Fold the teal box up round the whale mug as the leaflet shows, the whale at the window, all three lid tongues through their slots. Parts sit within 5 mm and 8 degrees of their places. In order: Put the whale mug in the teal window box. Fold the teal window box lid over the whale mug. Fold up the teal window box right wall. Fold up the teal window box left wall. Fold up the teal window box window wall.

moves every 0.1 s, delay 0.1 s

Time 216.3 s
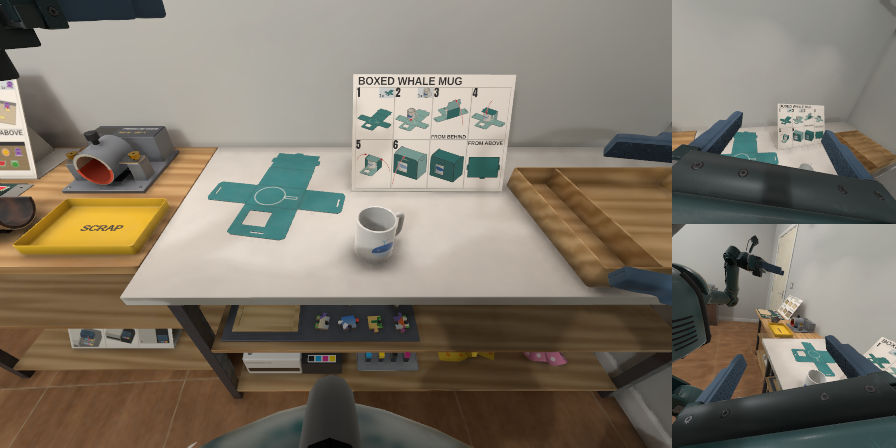C542 R552538293407507537531458585110e611597232 L450508326544508590590500456110e375558271

hold
R500502500 L500502500
R500508500e500509500 L500509500e500509500
R500517500e501517500 L500516500e500517501
R500523500e500522500 L500523500e500522499
R500526500e497525498 L500526500e499525496
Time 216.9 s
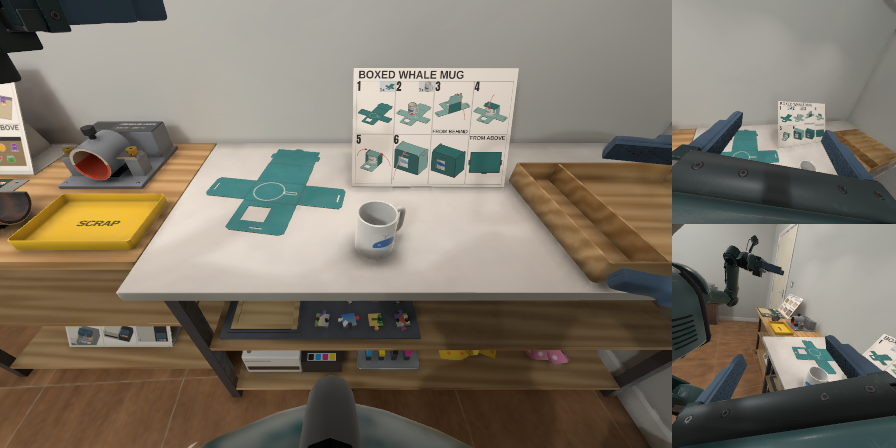C542 R552539293407507537531458585110e611598232 L450509325544508590590500456110e374559270

R500524500e497524499 L500524500e499523497
R500521500e500520500 L500521500e500521500
R500521500e500520499 L500521500e500521500
R500520500e500520500 L500520500e500520500
R500517500e502518502 L500517500e501518502
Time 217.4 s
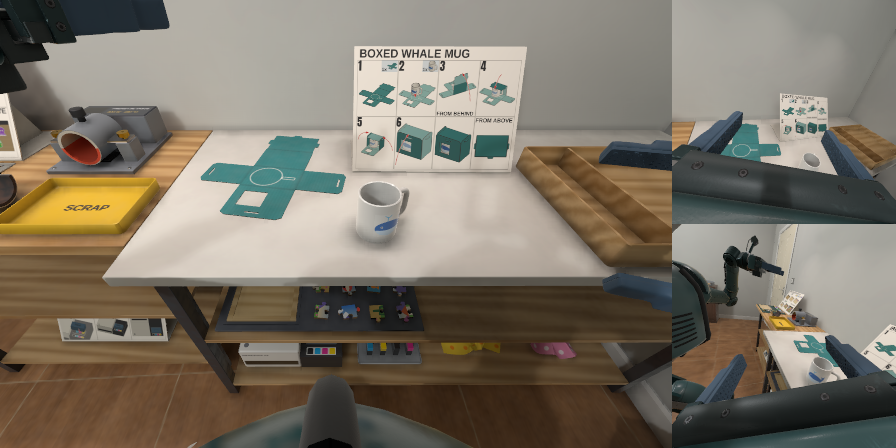C542 R552540293407507537531458585110e610599231 L450510325543508590590500456110e374560269

R500511500e505513504 L500511500e502514505
R500504500e504505503 L500504500
hold
hold
hold
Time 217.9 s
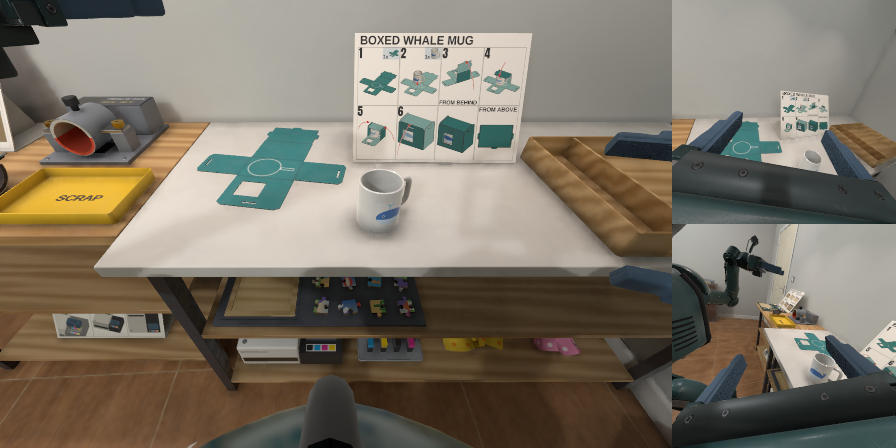C542 R552538293407507537531458585110e612597232 L450508325544508590590500456110e375558271

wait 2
L500499501500500499500
L501495502501500497500
L502490504503500493500e501501502
L502485505504501490500e501500501
L502480506505501488500e503502505
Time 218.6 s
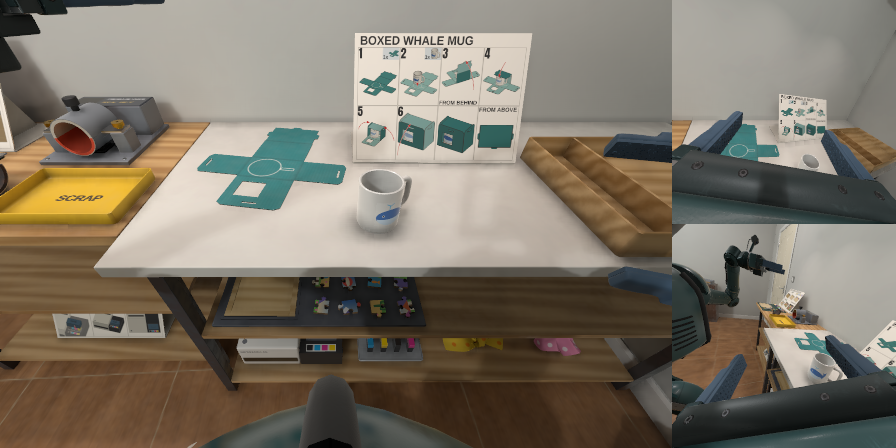C542 R552538293407507537531458585110e611597232 L451505327544502590590495456110e375559272

L503475507507502485500e505503507
L504472507508503483500e505502507
L504469505509504482500e506503509
L504466504511505480500e508503510
L505464502512507479500e509503511
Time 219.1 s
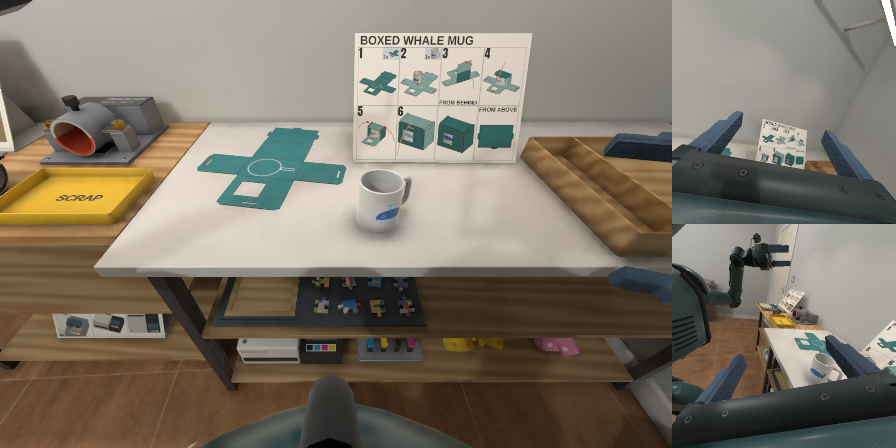C542 R552538293407507537531458585110e611597232 L452489330545475586582474449110e379560277

L506463499512510479500e510503512
L508464495513513480500e510504512
L511466492515515482500e512504513
L515470488515517485500e513504514
L520475484515520488500e515503515
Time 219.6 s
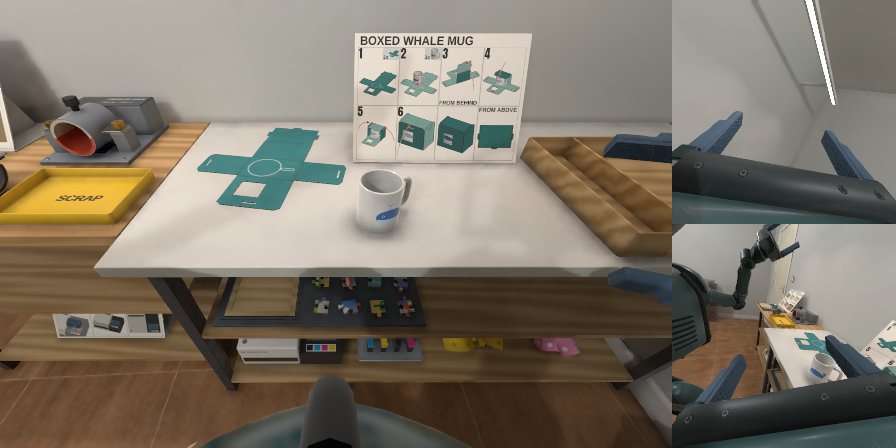C542 R552538293407507537531458585110e611598232 L457470329546439564556463425110e385561284

L525481481515522492500e515503515
L531489479514523497500e516502515
L537497477512525502500e517501515
L543507477510525507500e518501515
L548519479508524513500e518500514
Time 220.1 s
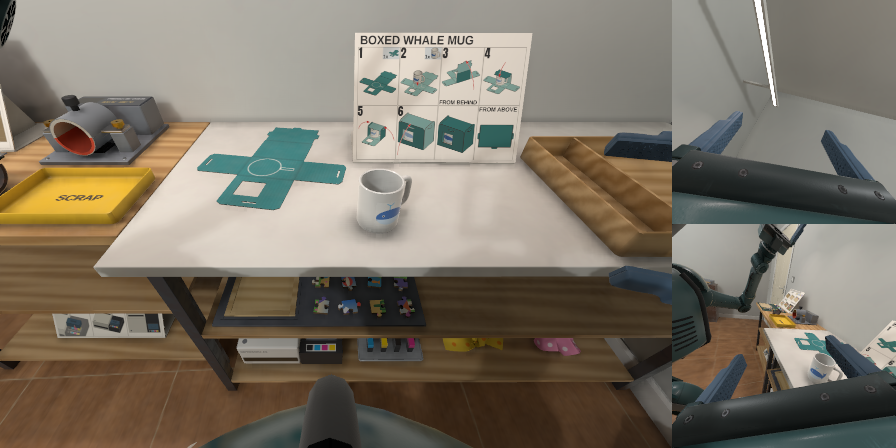C542 R552538293407507537531458585110e612597232 L474463318560424523514482403110e394562292

L553530481506523519500e519499514
L556540485503521525500e520498514
L557551490499518529500e520497513
L557561494496514533500e519495512
L553567499494509536500e520494512
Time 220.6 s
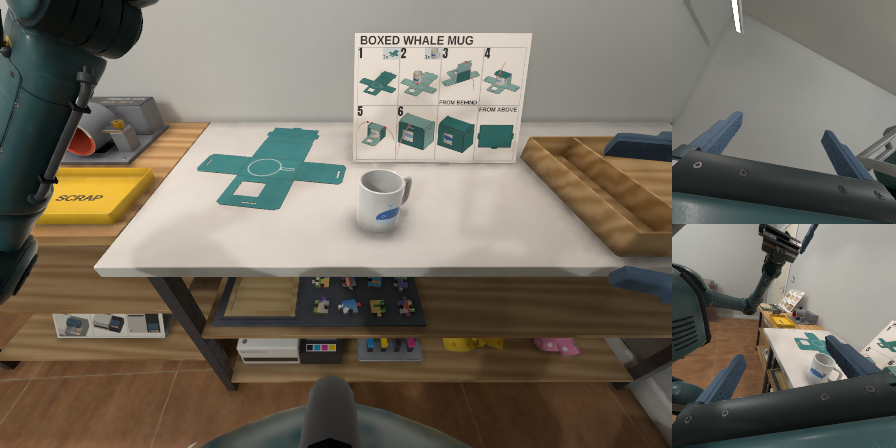C542 R552538293407507537531458585110e611597232 L505484309589456489480485403110e406561300

L548572504493504539500e521494512
L541576510491499540500e524491512
L532576516491493539500e521491510
L522573520492488538500e521491509
L514568524492483536500e521491508
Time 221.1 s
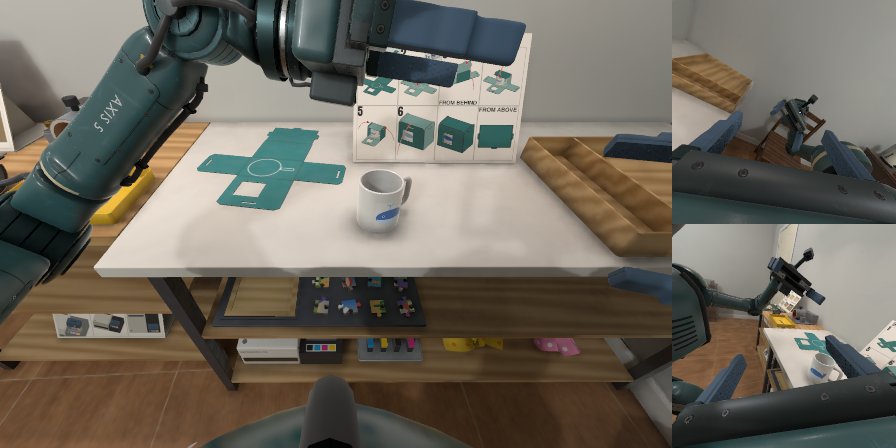C542 R552538293407507537531458585110e611597232 L528525314596525490500460408110e419557306

L505560528493479533500e520491507
L498553530496477530500e519492506
L492544530498475526500e519492505
L488535530500473523500e518493504
L486526528501474519500e517493503
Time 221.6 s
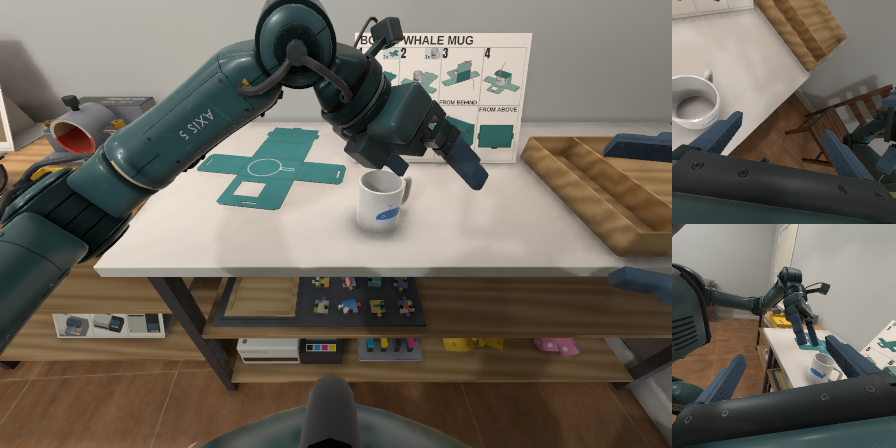C542 R552538293407507537531458585110e611597232 L529555329565573519559467426110e430553309

L485519525503475516500e517491503
L484514521504476513500e514494502
L484509519505478510500e514494502
Re500500500 L486504515506481508500e511495501
L488502512505483507500e511495501
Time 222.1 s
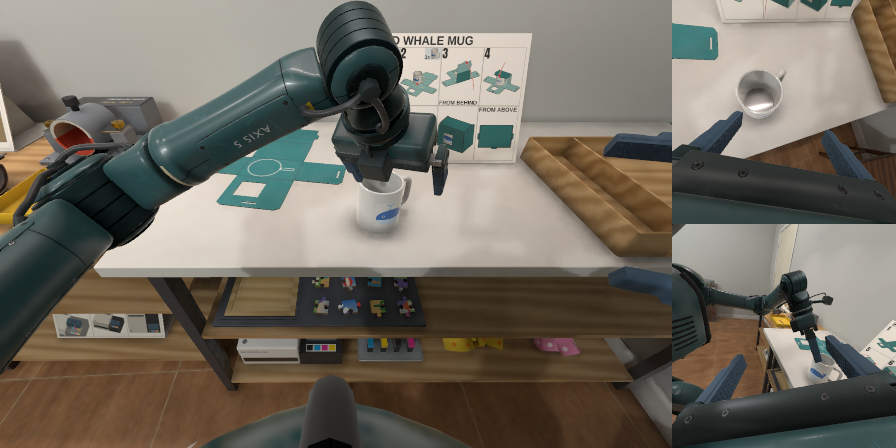C542 R552537293407507537531458585110e612597233 L520563342529584546591491460110e437549310

L491500509504487505500e507497500
L493500507504491503500
L495500504503494502500
L498501501501497501500
hold
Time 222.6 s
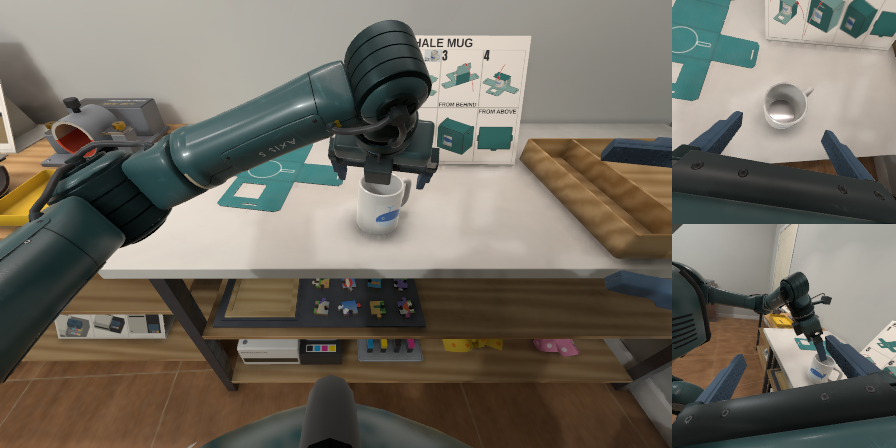C542 R552539293407507537531458585110e611598232 L516565346512582556598500478110e440549310

hold
L501508508
L502517515
L502522518
L503523518
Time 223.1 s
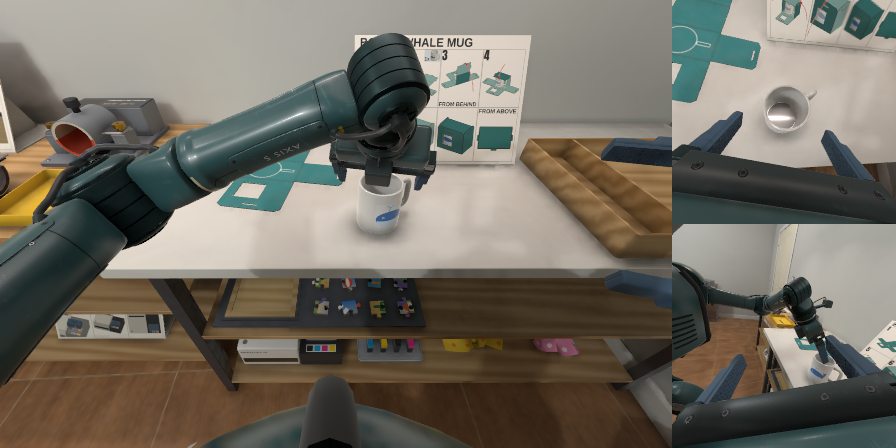C542 R552539293407507537531458585110e611598232 L516570350512582556598500478110e440552310

L503523517
L504523516500500500489
L504522515
L503520513
L502516511
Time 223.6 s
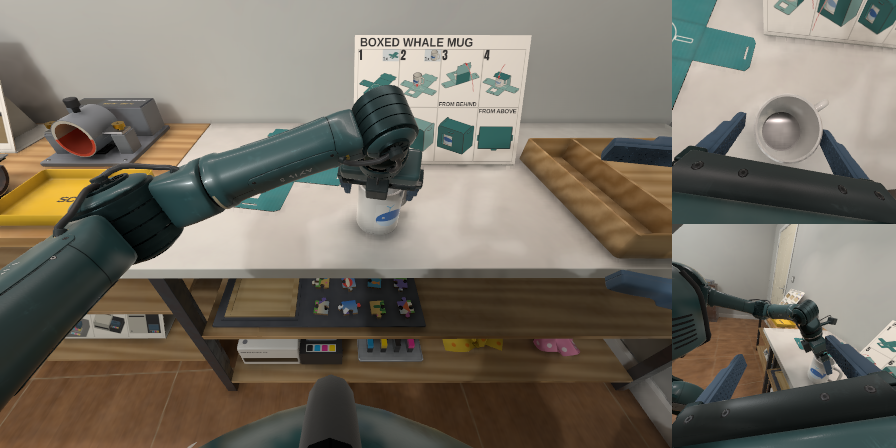C542 R552539293407507537531458585110e611598232 L518583359512582556598500479099e442557309

L502512508
L502507505
hold
L500500500
L500500500500500500460
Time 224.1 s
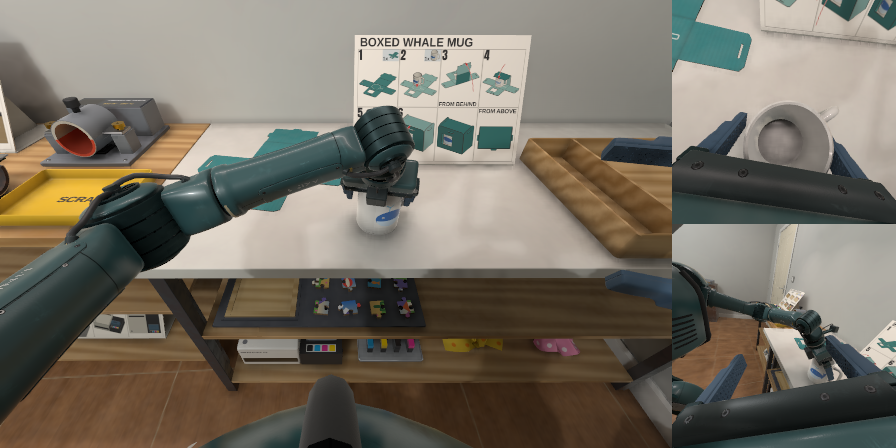C542 R552539293407507537531458585110e611598232 L519587362512582556598500479099e443558309

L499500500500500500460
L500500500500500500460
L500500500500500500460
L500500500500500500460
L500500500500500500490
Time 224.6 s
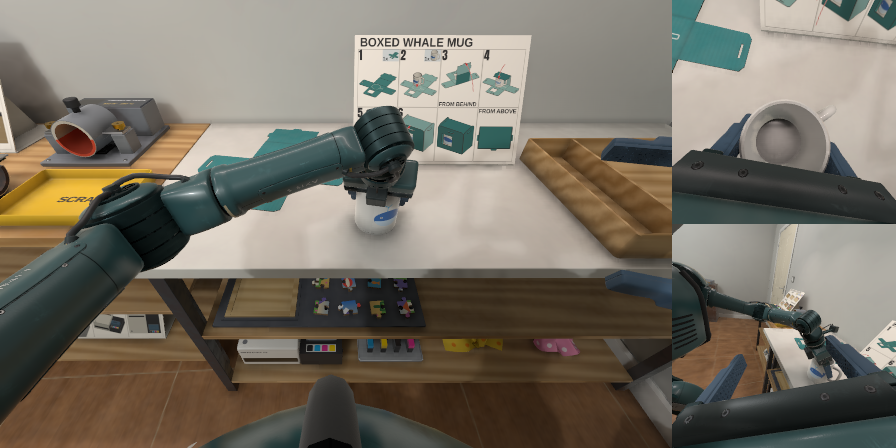C542 R552539293407507537531458585110e611598232 L519587362512582556598500479081e442558309

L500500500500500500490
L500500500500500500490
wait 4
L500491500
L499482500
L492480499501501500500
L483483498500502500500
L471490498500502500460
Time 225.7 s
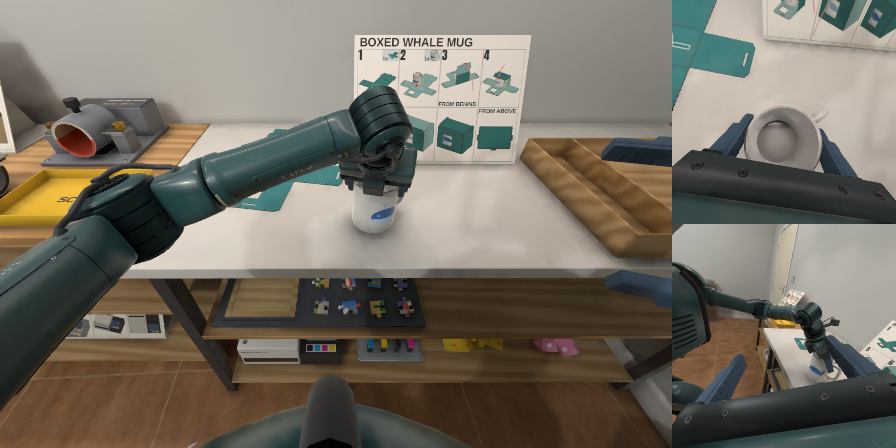C542 R552539293407507537531458585110e611598232 L515580362513582556597500477083e439555310

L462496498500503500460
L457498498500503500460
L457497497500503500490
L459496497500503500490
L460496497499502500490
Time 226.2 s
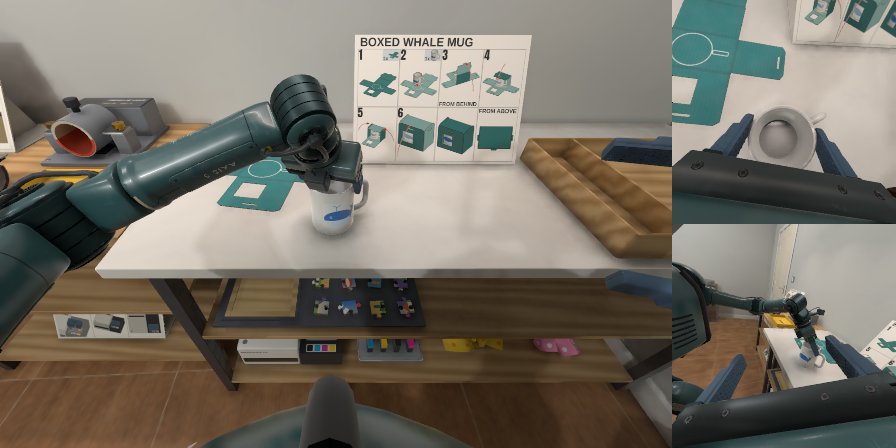C542 R552539293407507537531458585110e611598232 L493578360516582555596500472082e417557305

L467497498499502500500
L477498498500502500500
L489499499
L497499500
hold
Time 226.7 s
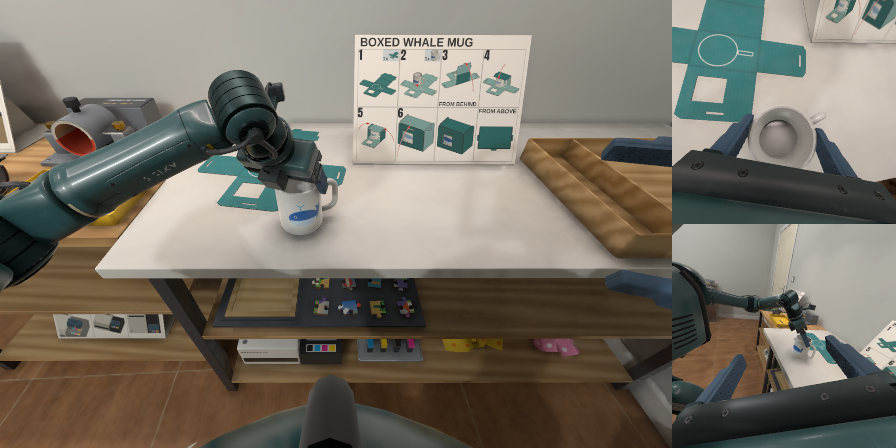C542 R552539293407507537531458585110e611598232 L482578360518582554595500469082e407557301

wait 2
B501501499
B503505494
B506510488
B509515481
B512520476
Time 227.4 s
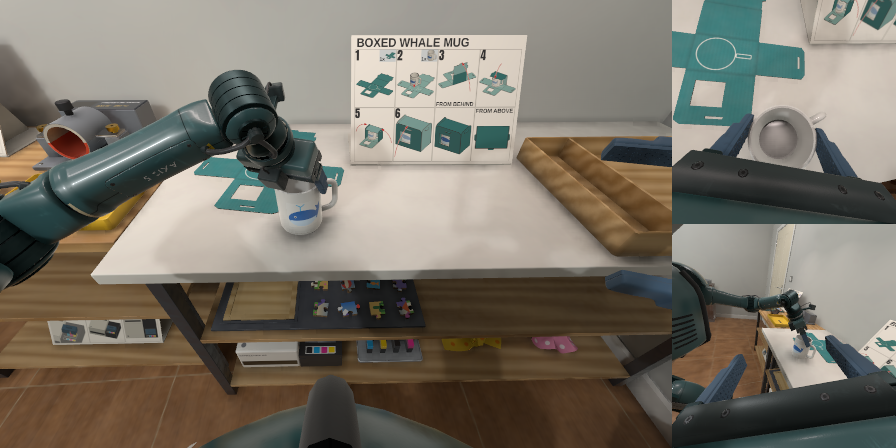C542 R552539293407507537531458585110e611598232 L482577360517582554595500469082e407557302

B515525471
B518528466
B520531462
B521533460
B521534459
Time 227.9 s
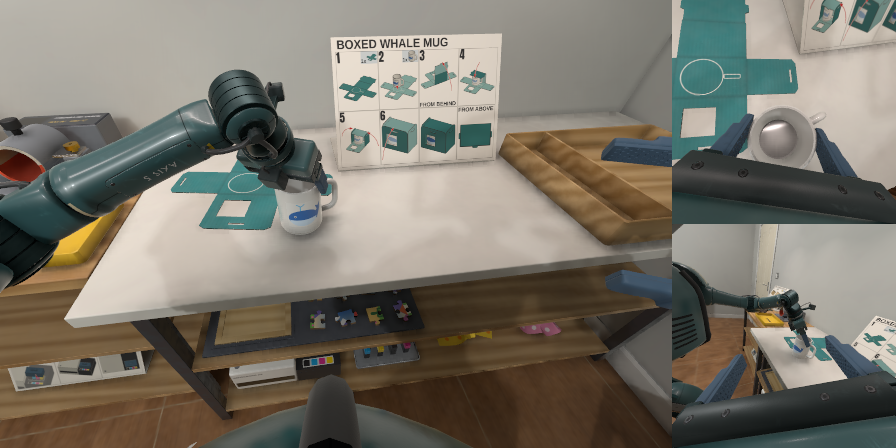C542 R552539293407507537531458585110e611598232 L482577360517582554595500469082e407557302

B522535458
B522535457
B522533459
L500499499 B520531461
B519529464
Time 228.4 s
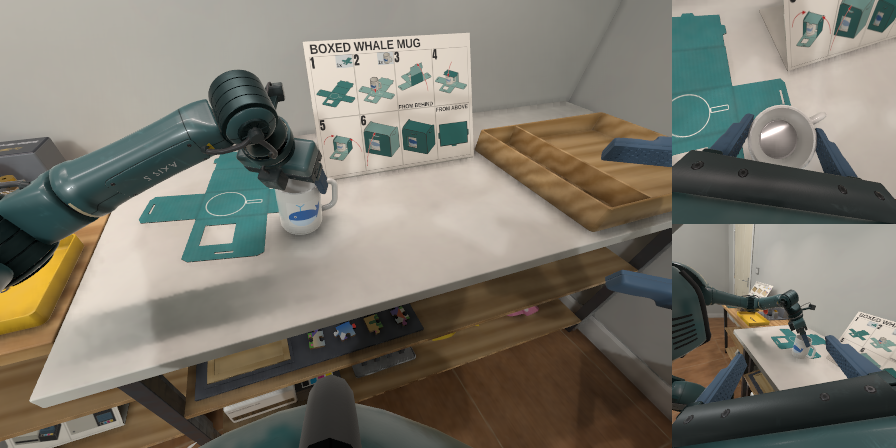C542 R552539293407507537531458585110e611598231 L482578360518582554595500469082e407557301

B516526468
B514523472
B511518478
B508513484
B505508490
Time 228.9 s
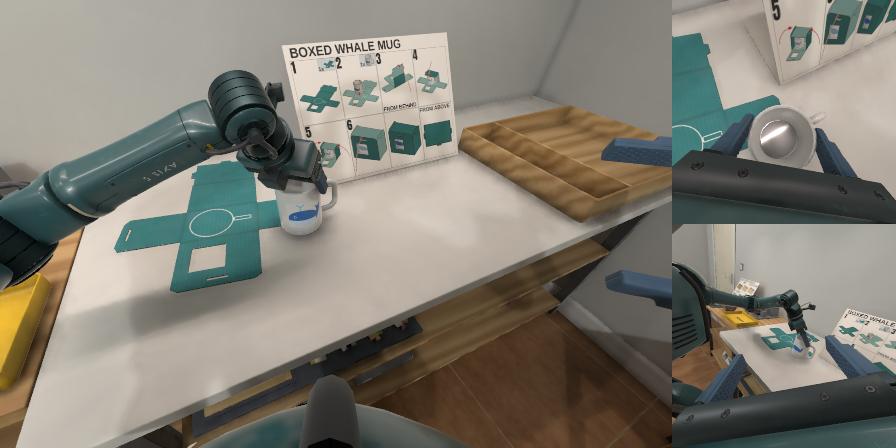C542 R552539293407507537531458585110e611598231 L482578360518582554595500469082e407557301

hold
hold
hold
L489498499500501500500
L477497498500502500500
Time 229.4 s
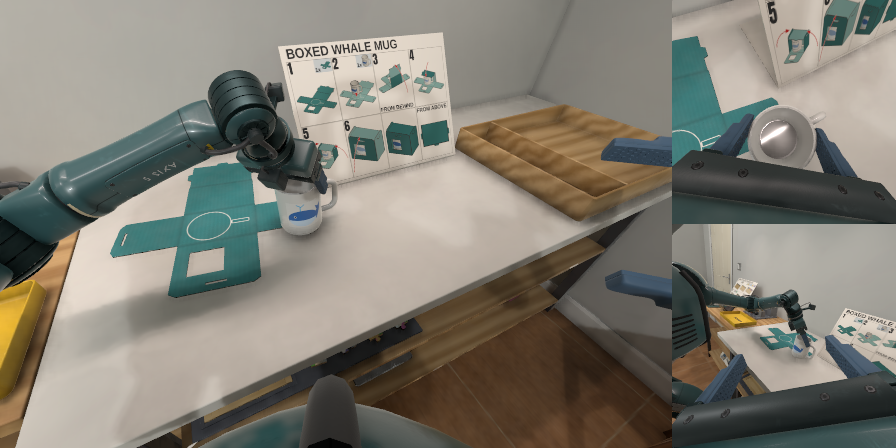C542 R552539293407507537531458585110e611598232 L480577359518582554595500469082e406557301

L468495497500503500500
L463494496500504500500
L460494496500505500500
L460493496500505500500
L460491496500505500500
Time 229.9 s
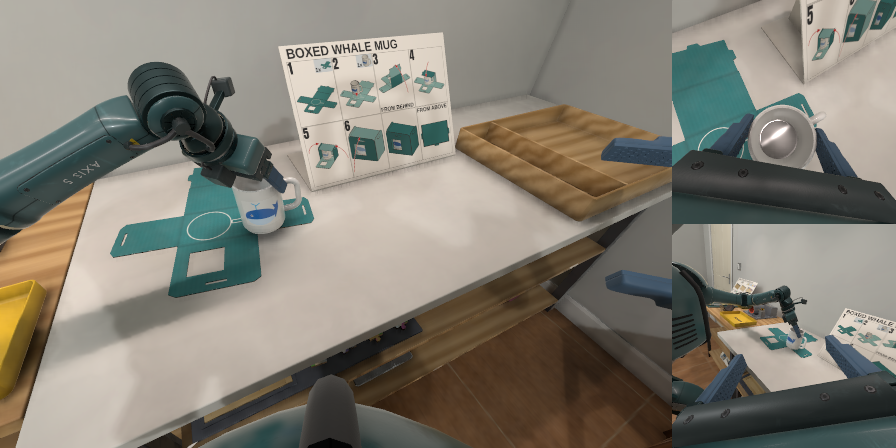C542 R552539293407507537531458585110e611598232 L460574358522582553592500461082e389557289

L461490496500506500500
L461491497499507501500
L463491497499507501500
L470492497500506500500
L478494498500505500500
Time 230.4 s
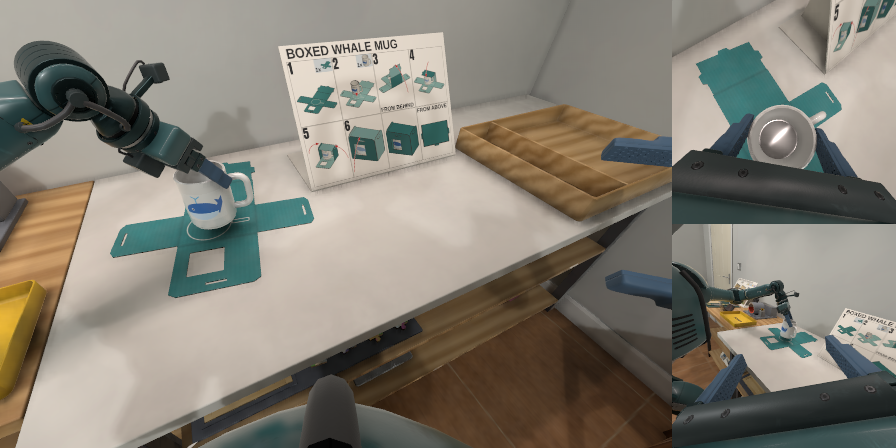C542 R552539293407507537531458585110e611598232 L440570356529582549586500450082e378554277

L489497499
hold
L500499500
hold
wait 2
L501505504500494500500
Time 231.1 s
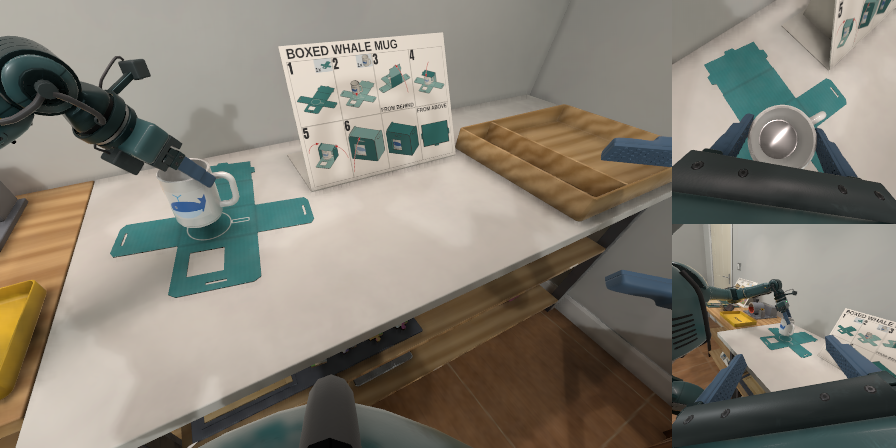C542 R552539293407507537531458585110e611598232 L436569356530582548585500448082e377554275

L501512507501489500500
L501516506501491500500
L500515503500495499500
L500512501
L500508499
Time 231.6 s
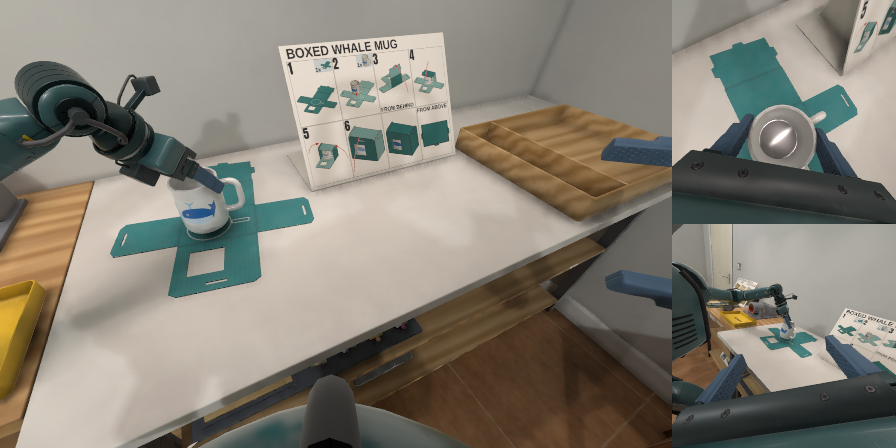C542 R552539293407507537531458585110e611598232 L437576358524582552591500459082e378557276

L500503499
hold
L500499500
hold
hold
R497505513500499497489 L500500500500500500528
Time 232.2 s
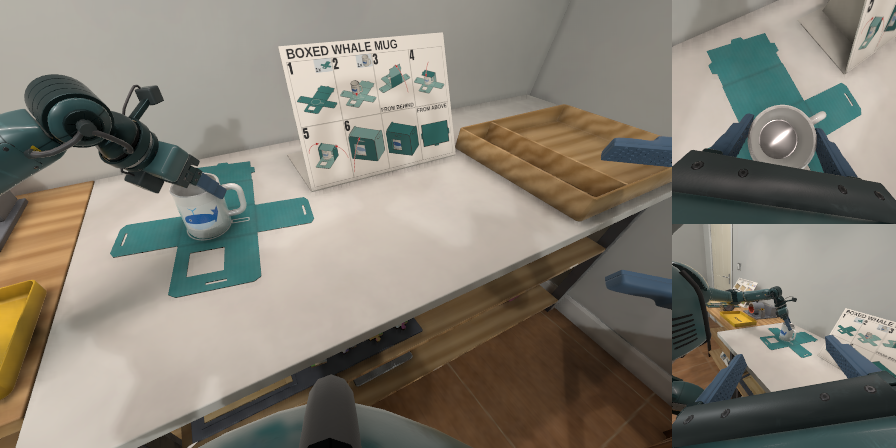C542 R552539293407507537531458585110e611598232 L437578358523582552591500459082e377557276

R493510526499498493500
R485514536498497490500
R477517540497497489500
R471520538497497489500
R469521535497498489500e508475540 L500500499
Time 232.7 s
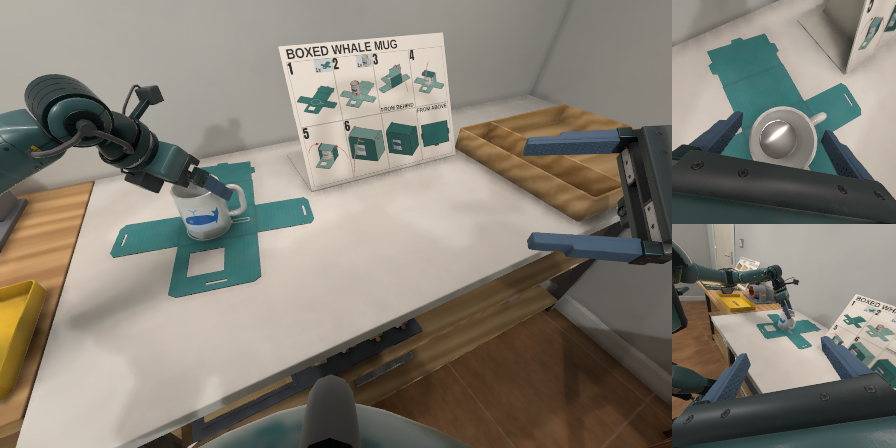C542 R542547311408524530518457589099e622582244 L437578358523582552591500459110e377557276

R467520532496499490500e495487547 L498494496
R464519530496498490500e487492550 L496487492
R463520528496498490500e478497551 L494479487
R461521528495498490500 L492474484500500500486
R460521528494498490500 L495477493498498500500
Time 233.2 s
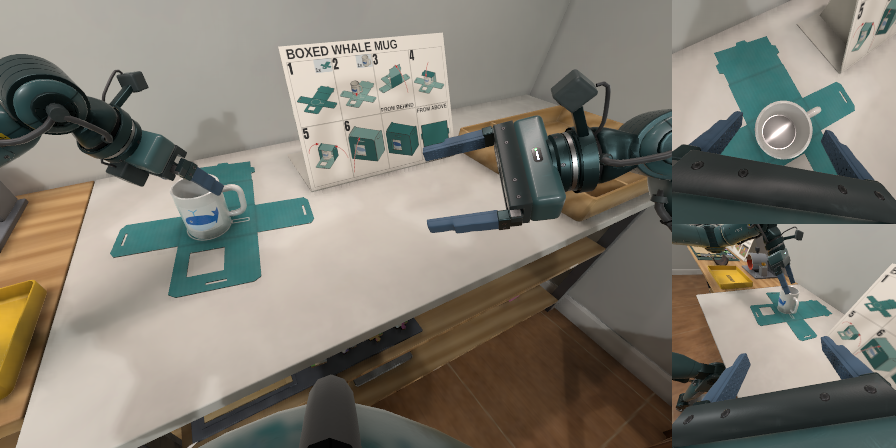C542 R523558328413544523506463593099e613579272 L434569353523582552591500460108e375554273

R460522528494497489500 L501484507497496499500
R462523528494497489500 L506495526495494498500
R462523528494497489500 L508504542494492498500
R462524528494497488500 L508510550495491498500
R464525529493496487500 L506511551497490498500
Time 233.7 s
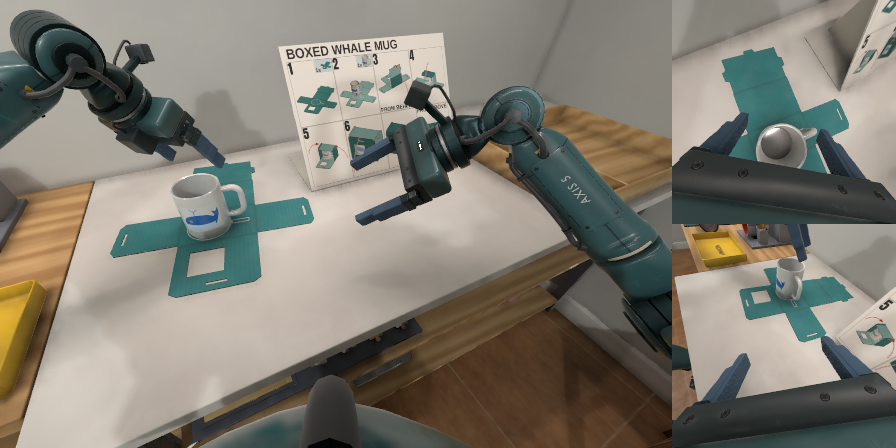C542 R501571343424564512493474596099e592576294 L437567369520586547596493471096e386552287

R466525530493495486500 L502512551499489498500
R468526531493495486500 L498514552501488499500
R474525530493495486500 L495517548503488500500
R480523528493495487500 L493518543505490501500
R485520525494496488500 L492522539507490503500
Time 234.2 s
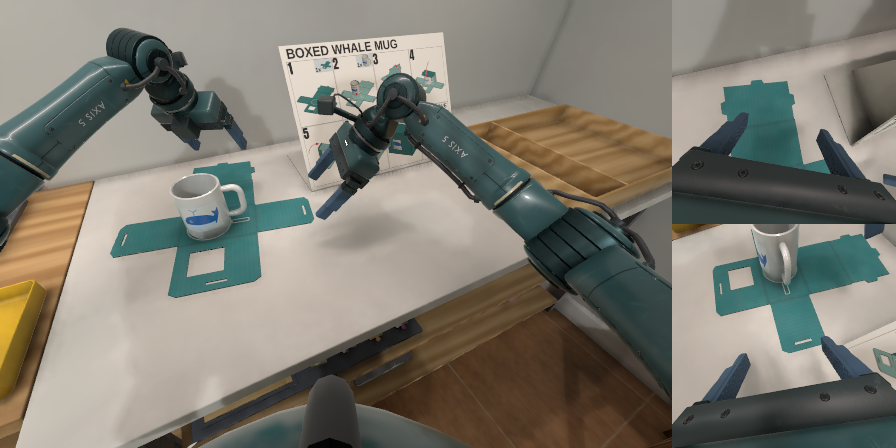C542 R486584360442582494479492597099e564564308 L436576395512585552599492492096e403552300

R489517521495496490500 L491526536508491504500
R493513517497496492500 L492528533509492504500
R496508509498498495500 L494526528508493504500
L496521520507495504500
R500500501 L498512511505497503500
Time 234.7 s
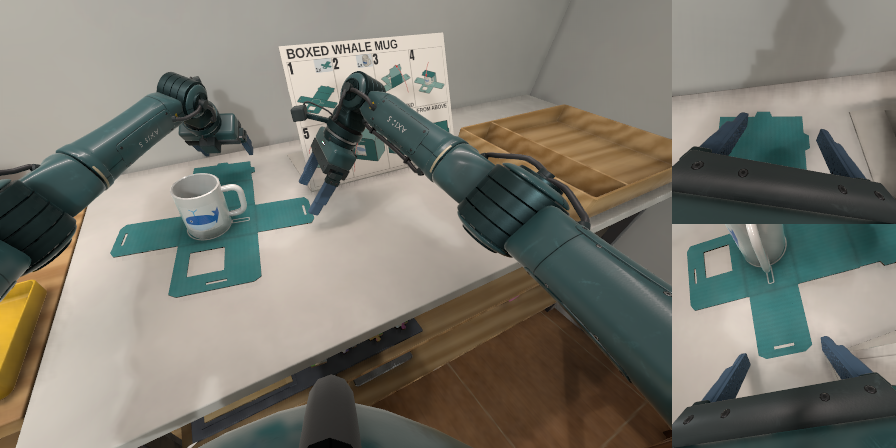C542 R483590368453587487474501597099e546554310 L432589411497578563600499505096e414556304

L499505504
hold
hold
hold
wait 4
R496506497501500500500 L498506504
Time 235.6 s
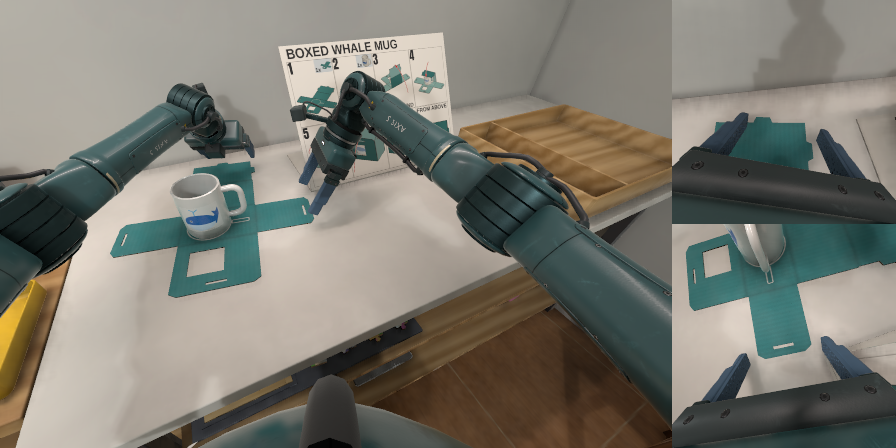C542 R483590368453587487474500597099e546554310 L432590412496576564600500506096e414556305

R493511495 L497512508499500500500
R493513496501500499500 L499514509
R494513497 L500511508
R496510498 L500509505
R498507499 L500506503
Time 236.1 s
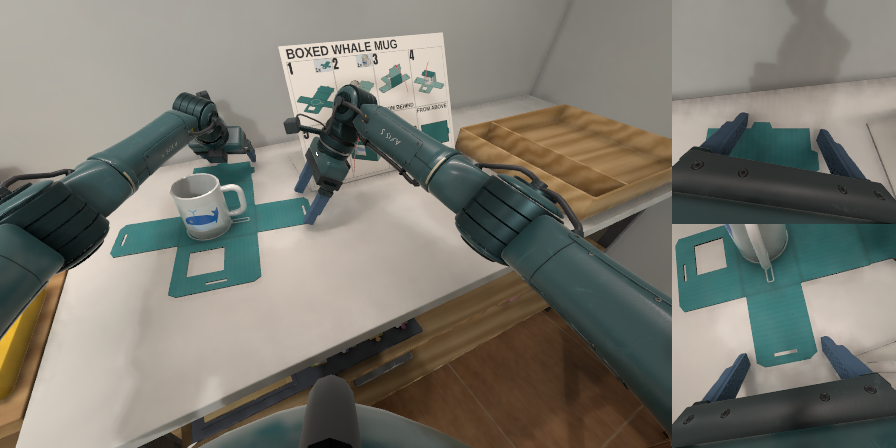C542 R480596366454588489474499597099e546558310 L431596416496577564600500506096e421556307

L500504501
R500503500
hold
hold
L499502500
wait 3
R500503500499500500491 L500501500500500500490
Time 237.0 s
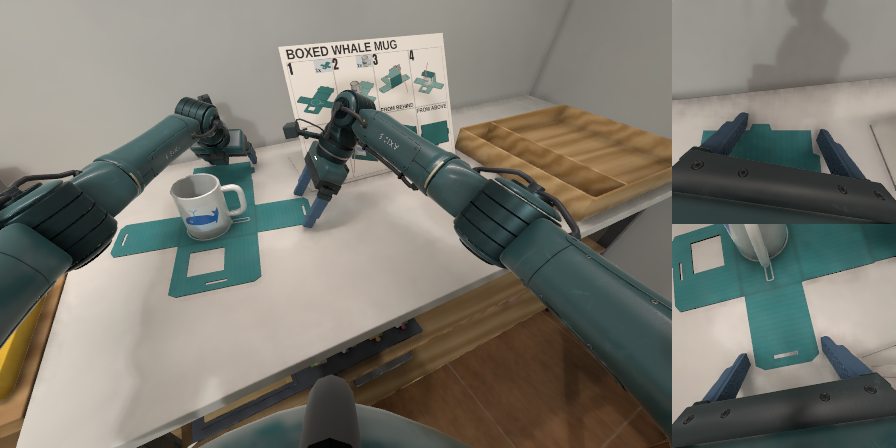C542 R480597366454588489474499597099e546558310 L431597416496577564600500506096e422557307

hold
hold
hold
hold
R500503499500500499486 L499501500500500500487
hold
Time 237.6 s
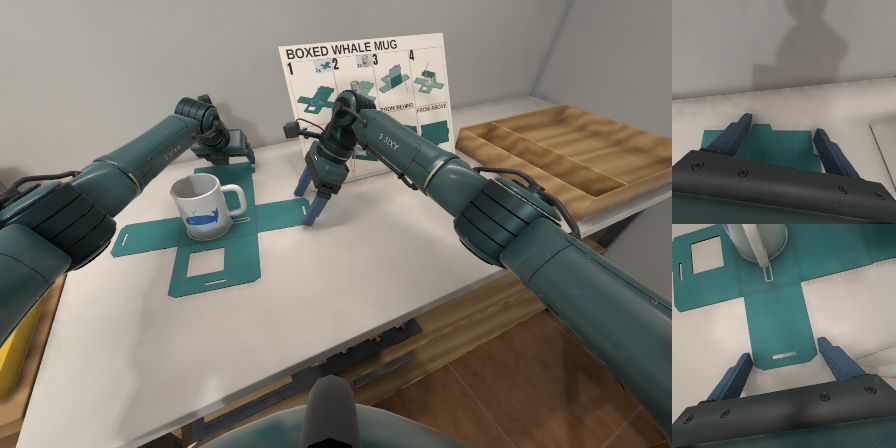C542 R480597366453588489474499597088e546558310 L431597416496577564600499506085e421557307

hold
hold
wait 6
L500496500503500501500
L500491499506500502500
L501487499508500502500
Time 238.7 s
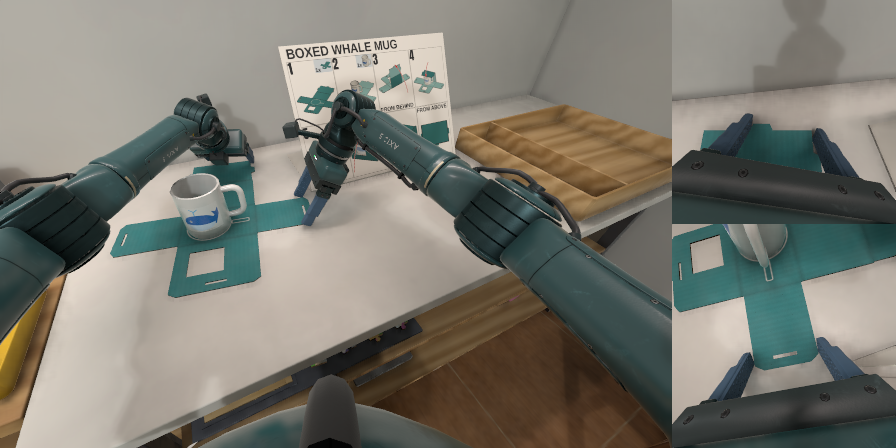C542 R480597366454588489474499597088e546558310 L431595416495573568600501506084e417558305

L501486498508500502500
L502481496509500503500
L502476495508500503500
L503474493504500503500
L503473492501499503500
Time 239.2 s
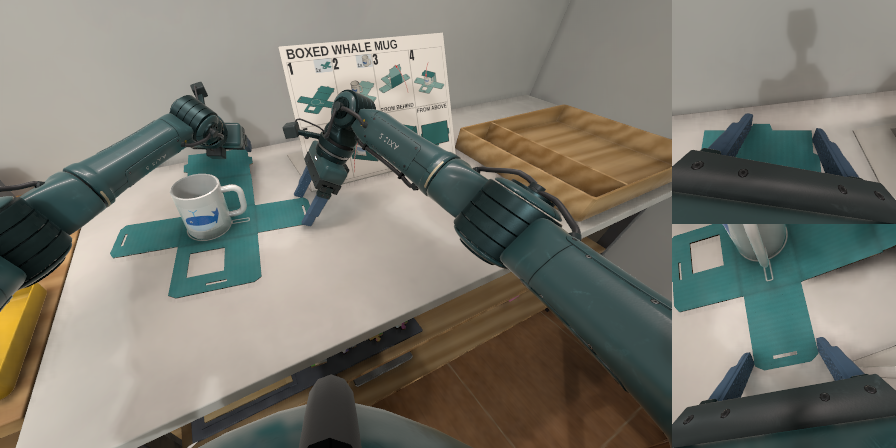C542 R480597366454588489474499596088e546558310 L431584414490563577600506507084e409558302

L504474490500499503500
L504475488500498502500
L502477489500498503500
L502487493
hold
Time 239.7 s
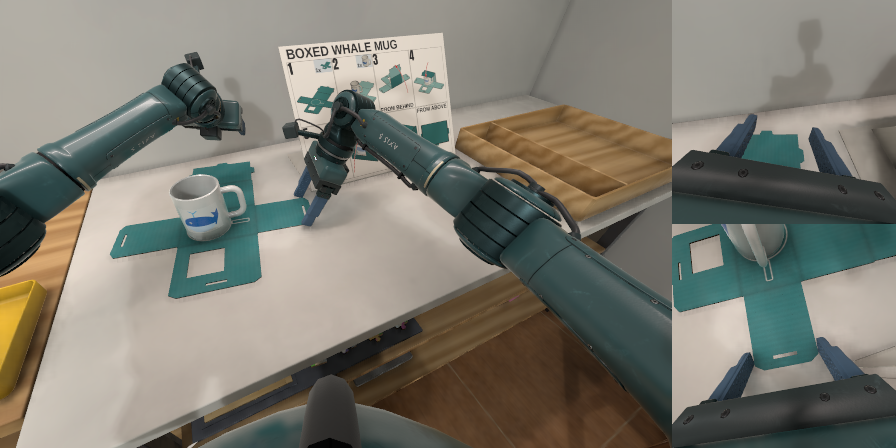C542 R480597366454588489474499596088e546558310 L433572408485562577599511510073e406553302

hold
R500500500500500500500
hold
L500500500
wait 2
L500495500500500500523
L500490500
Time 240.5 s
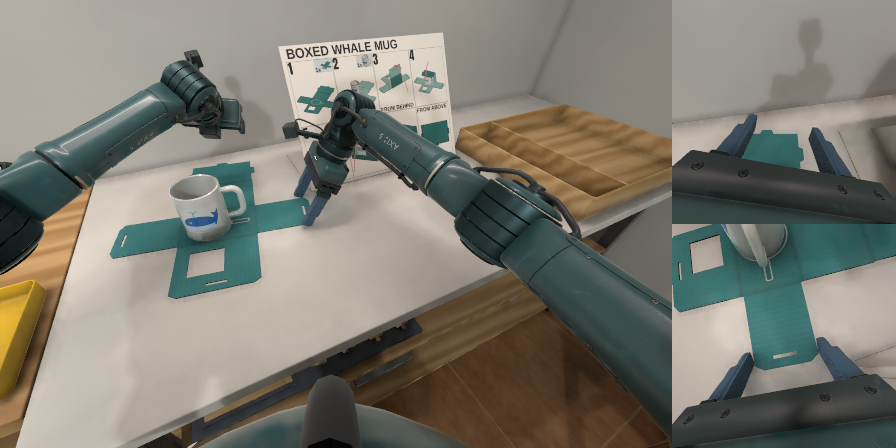C542 R480597366454588489474499596088e547558310 L433572408486562577599511510073e406553301

L500488500
L500491500
L500495500
L500498500
hold
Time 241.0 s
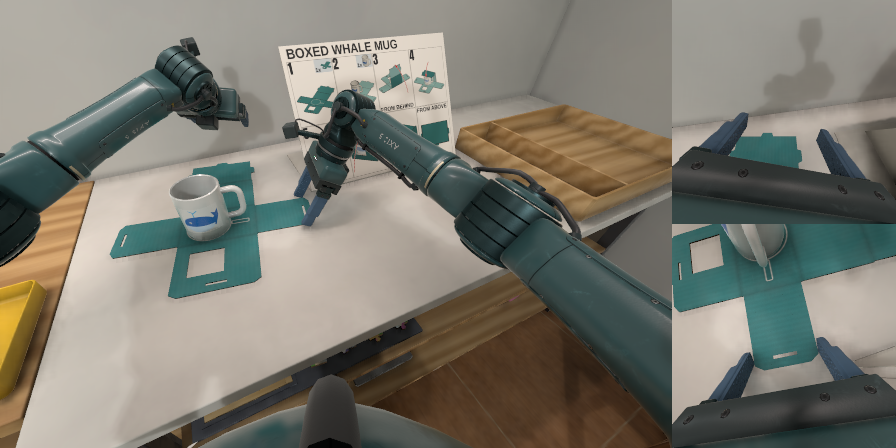C542 R480597366454588489474499596088e547558310 L433567408486562577599511510096e406551302

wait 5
L500500499
hold
hold
hold
L499512502498500498500
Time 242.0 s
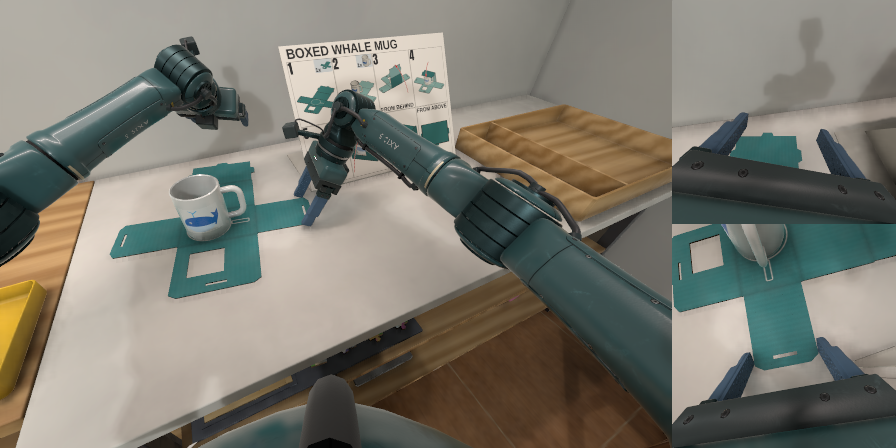C542 R480597366454588489474499596088e547558310 L433567408486562577599511510096e406551302

L498523503495501497500
L497528504493501496500
L497529504493501495500
L497530503493501496500
L497529503493501496500
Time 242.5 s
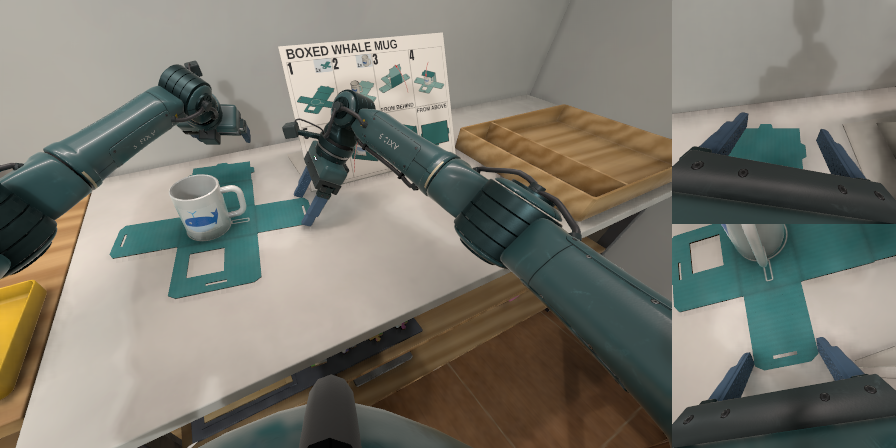C542 R480597366454588489474499596088e547558310 L432582410492571569600504507096e409555303

L498527503494501496500
L497523503495500496500
L499513502497500498500
hold
hold
